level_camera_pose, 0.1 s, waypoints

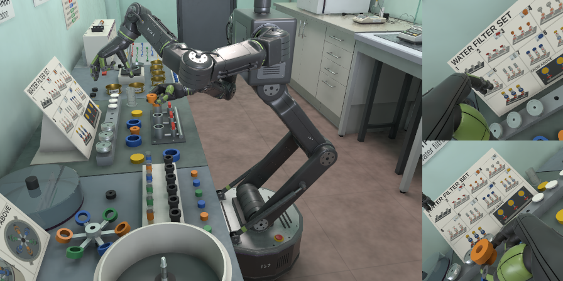R -221 491 1249, -49 23 -84, -86 1 51, 13, tips 15 27 124, 16 65 125, 6 45 63, -10 43 56, -22 42 51. L -334 364 1158, 0 100 0, 98 0 18, 96, tips 15 12 123, 24 -105 124, 6 -106 125, -10 -40 69, -22 -38 65. Base. Camera 1409, 0 47 88, 100 -1 0
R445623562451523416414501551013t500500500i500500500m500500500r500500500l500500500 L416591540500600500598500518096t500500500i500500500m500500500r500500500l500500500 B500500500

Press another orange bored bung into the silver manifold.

R445623562451523416414500551000t502519495i503482494r500499500 L417591540500600500598500518096i499500500r500500498l501500498
